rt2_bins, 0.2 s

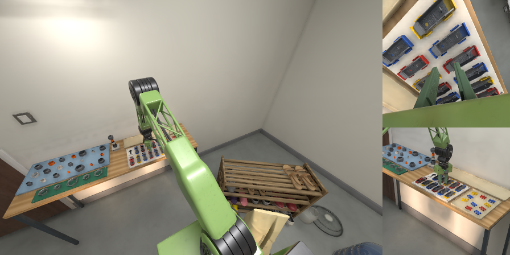R 914 118 50, 0 0 -100, -94 35 0, 33. Base. Camera 17 155 930, 71 -36 -61, -45 -89 0

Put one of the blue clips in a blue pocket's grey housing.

0 132 111 128 128 128 60 174 128 128 128
